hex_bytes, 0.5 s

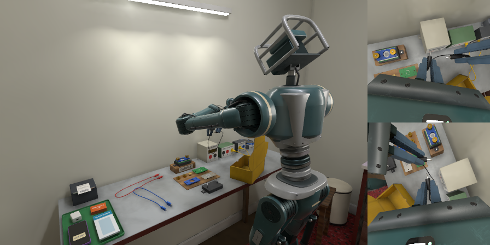R 221 381 1349, -45 87 -20, -41 0 91, 10. L 156 390 1307, -6 86 51, 99 0 12, 10. Base. Camera 629, -1 23 97, 100 4 0

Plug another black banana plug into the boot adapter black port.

4AD79668357D806C6CFFF661A54CEC99E7E8536FF98007FC7FF
